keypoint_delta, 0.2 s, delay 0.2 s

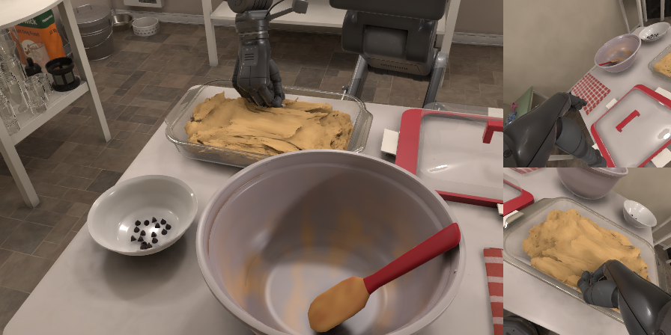R 13 543 862, 28 95 16, -31 24 -92, 0, tips 38 70 97, 21 42 63, 5 40 63, -10 38 58, -22 37 55. L 495 241 673, 0 100 0, 44 0 90, 96, tips 15 12 123, 21 -106 124, 4 -106 125, -13 -107 122, -28 -104 102. Base. Camera 558, -4 64 77, 100 6 0

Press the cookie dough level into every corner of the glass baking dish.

R490485508500499504500499504t494490509i500500500m501501501r499500501l500500500 L498499500500500500499499500 B500500499
